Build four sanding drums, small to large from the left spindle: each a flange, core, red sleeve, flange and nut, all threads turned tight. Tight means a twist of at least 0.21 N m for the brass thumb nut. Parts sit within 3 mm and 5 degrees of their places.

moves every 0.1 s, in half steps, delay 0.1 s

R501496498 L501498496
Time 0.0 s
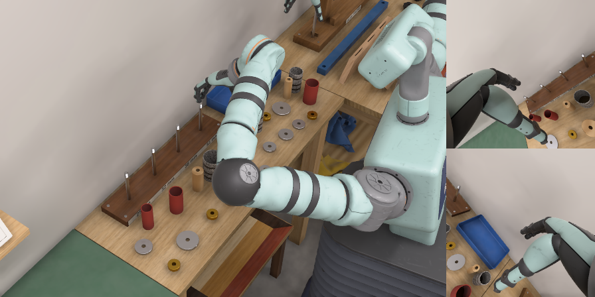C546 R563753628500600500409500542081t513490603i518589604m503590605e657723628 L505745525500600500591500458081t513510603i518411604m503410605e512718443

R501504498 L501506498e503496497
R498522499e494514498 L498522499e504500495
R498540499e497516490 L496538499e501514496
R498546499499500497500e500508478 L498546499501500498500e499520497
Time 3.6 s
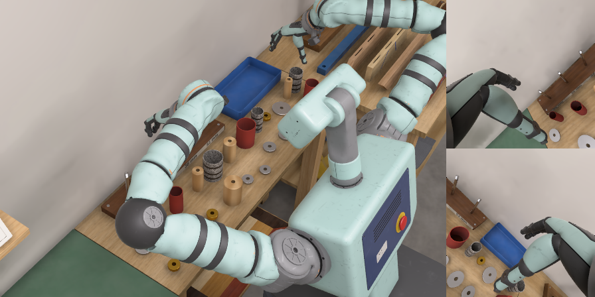C546 R551764598500600500418500557081t513490603i518589604m503590605e643722569 L477756506500600500581500441081t513510603i518411604m503410605e470722421

R515542545500490500500t500511501i500489501m500488500 L547532534500520500500t500489501i500511501m500512500
R517564556500488500500t500512500i500488500m500488500 L558552542500526500500t500488500i500512500m500512500
R518574563502486501500t500512500i500489500m500488500 L563562547500530500500t500488500i500511500m500512500
R520580564502486501500t500512500i500489500m500488500 L566568545503530499500t500489500i500511500m500511500
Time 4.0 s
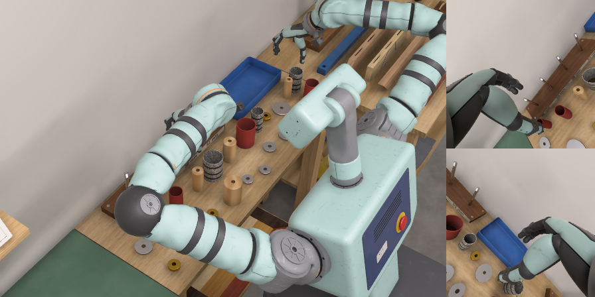C546 R554775609500600499413501550062t513502604i518576605m503577605e644726572 L487764514500600499570500429062t513498604i518424605m503423605e469723429

R521580562502486501500t500503500i500497500m500495500 L566568545503530499500t500494500i500504500m500503500
R519580561503486499500t500507500i500497500 L566568545500532500500m500501500
R519580561503488499500t500502500i500498500m500498500 L566568545500532500500t500499500i500501500m500501500
R518580559500488500500t500504500i500495500m500495500 L566568545501530498500t500493500i500506500m500504500
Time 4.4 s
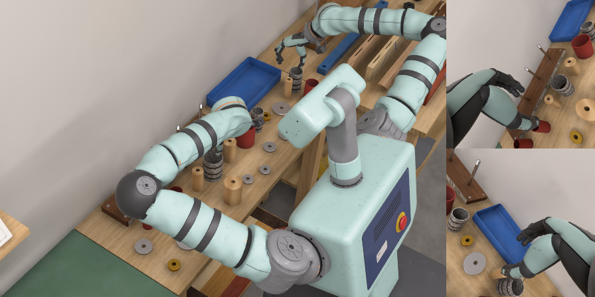C546 R557794623500600500408500540047t513510605i518569606m503570605e642733579 L501780525499600499551500414048t513490604i518430605m504429605e467731444

R515576549500490500500t500503500i500495500 L566568545503530499500t500498500i500502500m500502500
R509560532503492499500t500505500m500499500 L564568545503530499500t500496500i500502500m500502500
R506542513t500501500m500499500 L564568545501530498500t500502500i500499500
R503520503t500503500i500497500m500498500 L564568545500530500500
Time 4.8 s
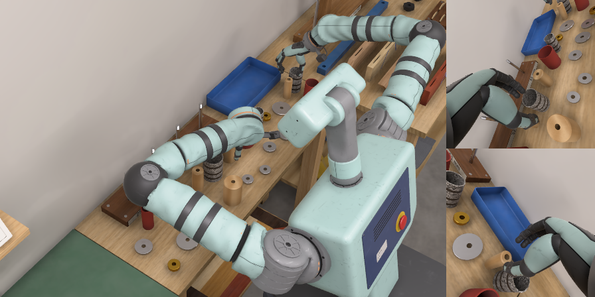C546 R560810633500600499406500534038t513514605i518564606m504566605e638740585 L516795536500600499531499405041t513487605i518433605m504432605e468742460

Rt500499500i500500499m500499500 L563568547502530501500
Rt499500500i500501500 L565570547503530499500
Rt500499500 L563570547503530499500
R501496496 L557570542502528501500
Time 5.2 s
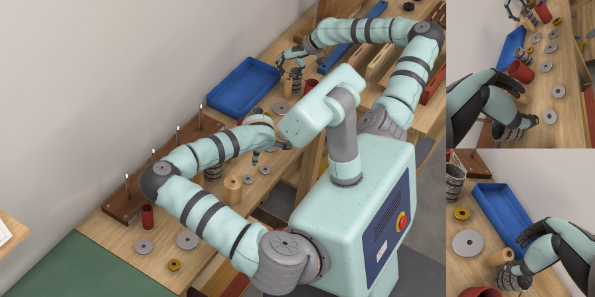C546 R560812634500600500406500534037t513515605i518564605m504564605e637742586 L530811547500600499508499400043t513488605i518433605m504433605e474757475

L551568535502524501500
L534556524503516499500
L517542511503508499500
L506522502500504500500
